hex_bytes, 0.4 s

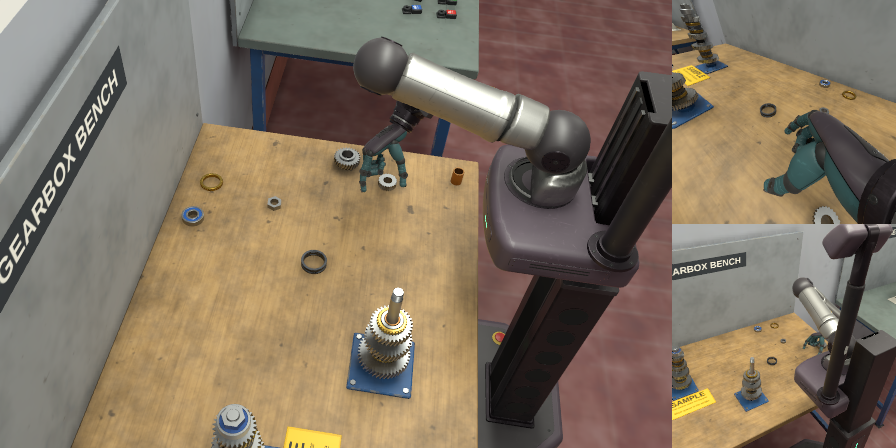R 180 1119 1078, 13 83 -55, -97 0 -23, 54, tips 15 0 124, 15 94 125, 6 43 74, -10 40 66, -21 39 59. Base. Camera 1236, 5 76 65, 100 -6 0

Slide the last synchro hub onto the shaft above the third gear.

3C465D6E37888168A3700800800800800800800800800800800800800800800800800800800
